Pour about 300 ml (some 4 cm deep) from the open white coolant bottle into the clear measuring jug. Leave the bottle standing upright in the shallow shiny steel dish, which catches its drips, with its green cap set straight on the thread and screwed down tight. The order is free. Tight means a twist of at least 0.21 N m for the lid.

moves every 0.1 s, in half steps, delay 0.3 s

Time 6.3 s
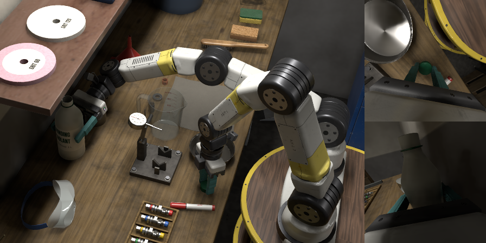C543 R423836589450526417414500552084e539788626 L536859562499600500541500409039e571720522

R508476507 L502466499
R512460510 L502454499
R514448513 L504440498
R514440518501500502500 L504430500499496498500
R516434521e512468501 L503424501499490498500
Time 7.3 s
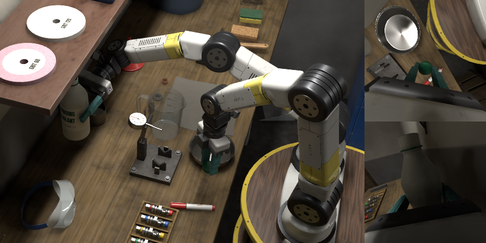C543 R428818596449526418415499553084e543776627 L536835562499600500549500413039e587715512

R560484564511516512500 L505448506500464500500
R565494570512518514500 L505450506500464500500
R568498575512520514500 L506450503500464500500
R569500577515520515500e560450516 L506450503500464500500
R570500574516518514500 L506450503500464500500
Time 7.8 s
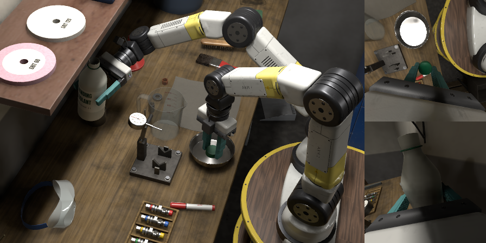C543 R441811611437526427423486562084e558757634 L537820563500600500573500432039e595714508

R570500574516518514500 L506448503500466500500
R571500576516520514500 L505448504500466500500
R570500574515520512500 L505448504500464500500
R564498568514518511500 L506450503500464500500
R556498561514516511500 L506450503500464500500
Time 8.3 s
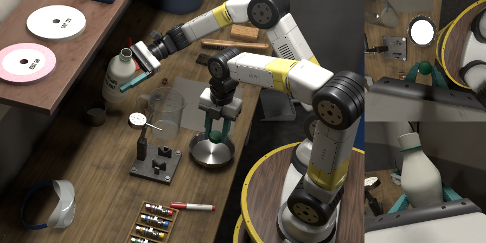C543 R459812632420525445439467572084e576743639 L539806565500600500592500460039e599714505

R546498550512514510500 L506450503500464500500
R537498537510510506500 L505450504500466500500
R525496523506506503500 L505452504500468500500
R515496512504504503500 L505456502500470500500
R507496505 L504466500500476500500
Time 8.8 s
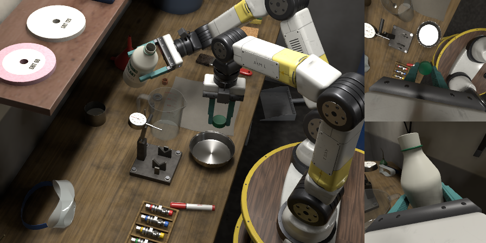C543 R475813650411523462455453576084e588736641 L540792567499600500600500494039e602714504

L504474500500482500500
L504482500500488500500
L503486501502492499500
hold
hold
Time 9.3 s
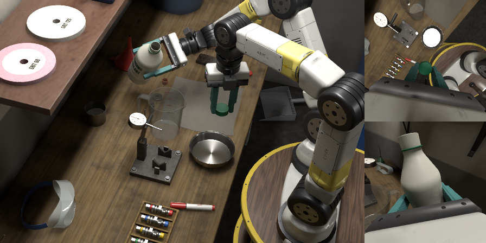C543 R477813652409522464458451576084e591735641 L541782568500600500599500517039e602714504

R504496498
hold
hold
hold
R503494496
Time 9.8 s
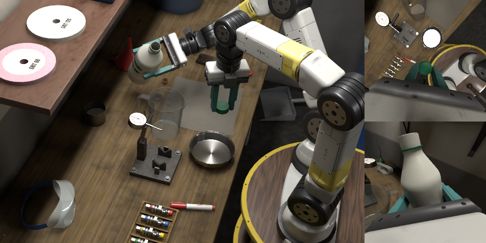C543 R478813652409522464458451576084e591735641 L541781568500600500598500519039e602714504

hold
R503494496
hold
hold
hold
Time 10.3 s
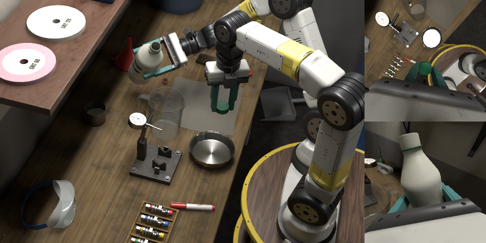C543 R478813652409522464458451576084e591735641 L541781568500600500598500519039e602714504

R503498496506500503500
R503502496510500506500
R503508496514500509500
R503514496519500510500
R503518496523500513500
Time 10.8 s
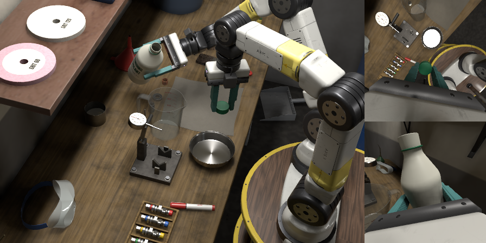C543 R478813652409522465459448575084e591735641 L541781568500600500598500519039e602714504

R503520496526500516500
R504522495528500515500
R505518493528500515500
R505514493528500515500
R503510496528500515500
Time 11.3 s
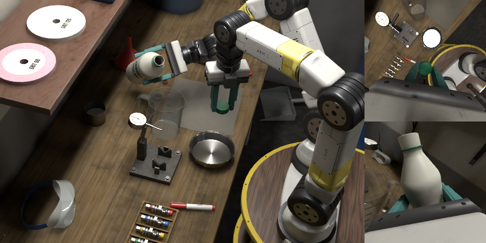C543 R478819652406517470467428561084e588738643 L541781568500600500598500519039e602714504

R500502500528500515500
R499496503526500516500
R500492504525500514500
R498490505524500512500
R499486503522500511500
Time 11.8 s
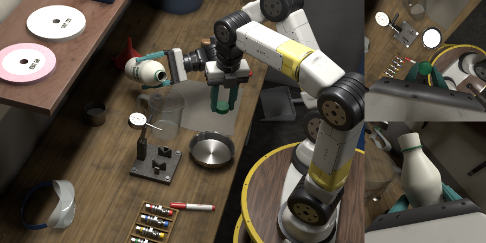C543 R478822651404512473477412542084e586740644 L541781568500600500598500519039e602714504

R499486503517500511500
R500486500516500510500
R500486500515500508500
R501488497512500505500
R501490497510500506500
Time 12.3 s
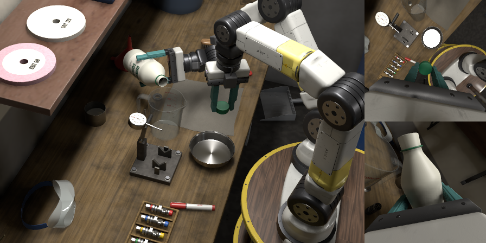C543 R477820653403507475487404525084e584742645 L541781568500600500598500519039e602714504

R502490499508500507500
R502490499507500505500
R502490499506500503500
R503490496506500503500
R501492497506500503500
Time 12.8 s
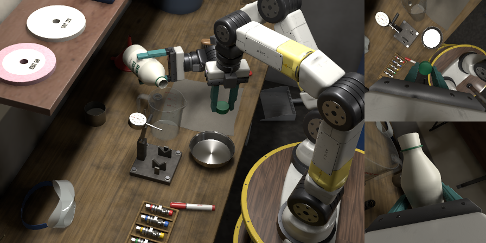C543 R477818653403504476493401515084e584742645 L541781568500600500598500519039e602714504

R501492497506500503500
R501492497506500503500
R504492498506500503500
R504492498505500502500
hold
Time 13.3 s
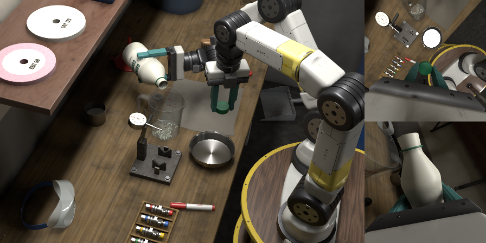C543 R477817653403503476495401510084e584741644 L541781568500600500598500519039e602714504

R501494497504500503500
R501494497
R501494497
hold
R501494497503500501500
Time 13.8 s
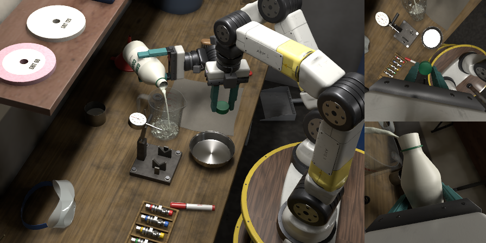C543 R477816653403502476497400507084e584741644 L541781568500600500598500519039e602714504

hold
hold
hold
hold
hold
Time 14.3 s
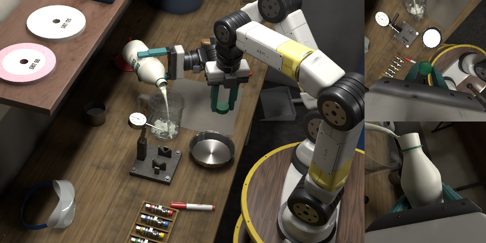C543 R477816653403502476497400506084e584741644 L541781568500600500598500519039e602714504

hold
hold
R504494498504500503500
R503492496
R503492496505500502500
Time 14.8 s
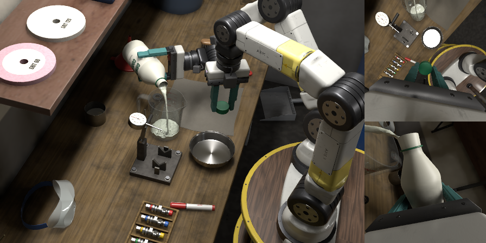C543 R477816653403502476497400506084e584741644 L541781568500600500598500519039e602714504

R501492497506498503500
R502492499
R502492499504500503500
R503492496504502503500
R503494496
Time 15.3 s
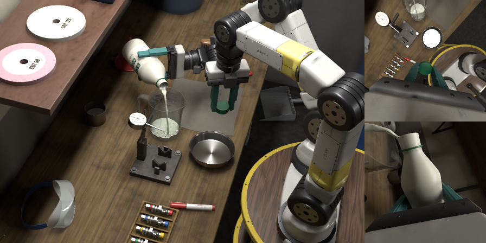C543 R477815653403501475499400502084e584741644 L541781568500600500598500519039e602714504

R501494497503500501500
R502494499
R503494496503500501500
R503494496
R501494497503500501500
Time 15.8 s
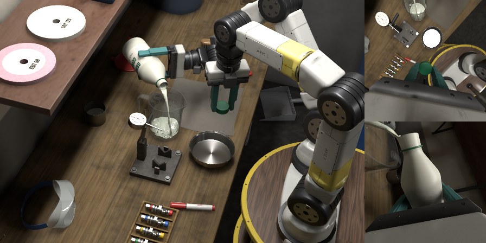C543 R477814653403500476500400500084e585740644 L541781568500600500598500519039e602714504

hold
R502496499501500502500
hold
hold
hold
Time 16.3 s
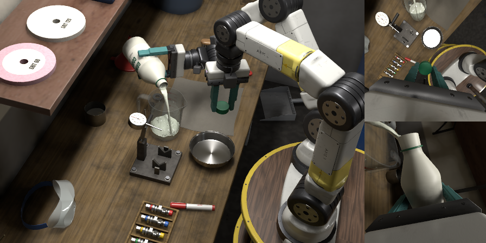C543 R477814653403500476501400498084e585740643 L541781568500600500598500519039e602714504

hold
hold
hold
hold
R503494496503500501500
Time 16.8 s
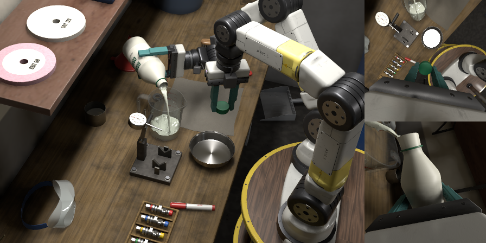C543 R477814653403499476501400499084e585740643 L541781568500600500598500519039e602714504

hold
R501494497
R502494499501500502500
hold
R503496496503500501500
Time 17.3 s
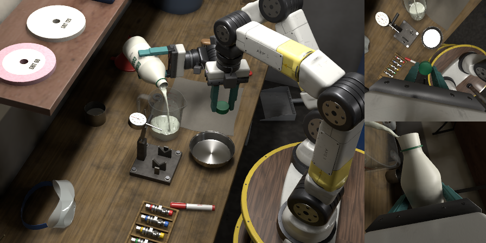C543 R477813653403499476501400498084e585740643 L541781568500600500598500519039e602714504

R501494497
R501494497503500501500
hold
R504496498501500502500
hold
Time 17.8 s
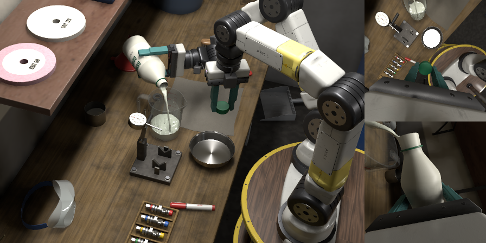C543 R477813653403499476502400496084e585740643 L541781568500600500598500519039e602714504

hold
R501496497
hold
hold
hold
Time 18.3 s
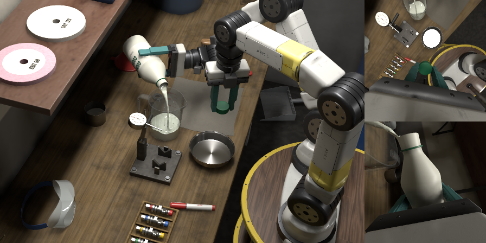C543 R477813653403499476503400496084e585740643 L541781568500600500598500519039e602714504

R503492496504500503500
R503488496506500503500
R503488496509500504500
R503490496
R501496497
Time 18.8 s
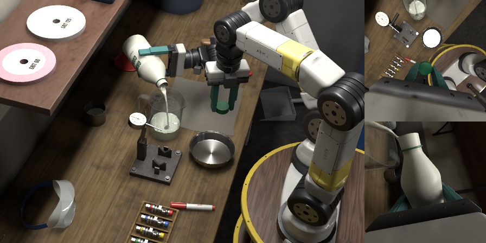C543 R477812653403498476504400494084e585740643 L541781568500600500598500519039e602714504

R502502499495500498500
R501512502488500495500
R501518502484500490500
R500520500480500488500
R500520500477500487500
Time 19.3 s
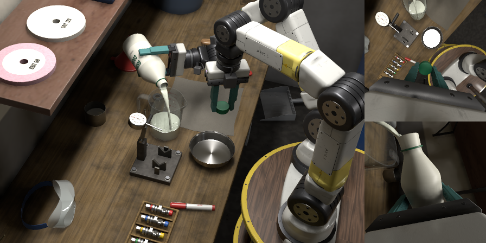C543 R477812653403498476504400494084e585740643 L541781568500600500598500519039e602714504

R502520499477500487500
R501516497477500487500
R503514496477500487500
R504512495478500489500
R503510494481500490500
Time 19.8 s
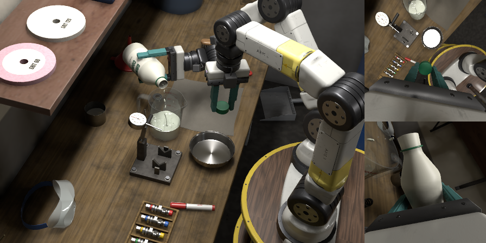C543 R477818653403504476492401514084e584741644 L541781568500600500598500519039e602714504

R503506494484500490500
R503504494487500493500
R504504495490500494500
R504502495491500496500
R504498495494500497500
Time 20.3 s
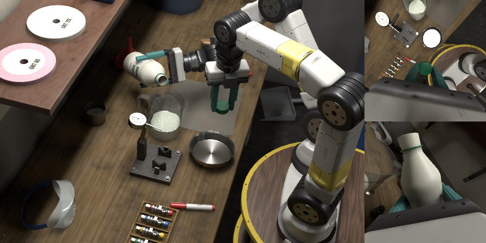C543 R477822652404510474482407533084e585741645 L541781568500600500598500519039e602714504

R503496496
hold
hold
hold
hold
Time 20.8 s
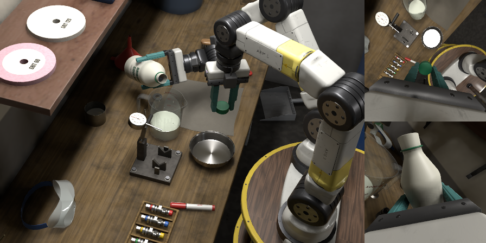C543 R478822652404512474478411539084e585741645 L541781568500600500598500519039e602714504

hold
hold
hold
hold
hold
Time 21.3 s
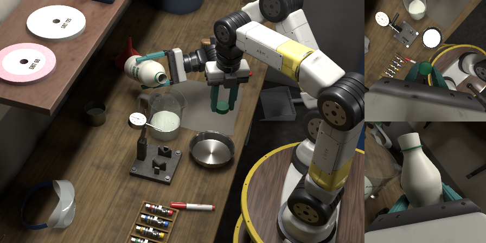C543 R478822652404512474478411539084e585741645 L541781568500600500598500519039e602714504

hold
hold
hold
hold
hold
